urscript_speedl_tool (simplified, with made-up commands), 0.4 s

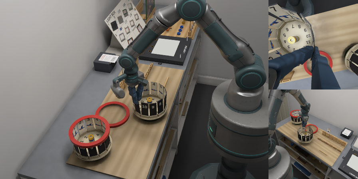R -62 1020 1093, 8 99 -7, -75 1 -66, 2. Base. Camera 1175, -5 65 76, 100 7 0

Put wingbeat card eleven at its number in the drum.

speedl(in_tool([0.020, -0.006, 0.024, -0.08, -0.22, -0.03]), a=5)
rq_move(255)
set_base([0.000, 0.000, 0.000])
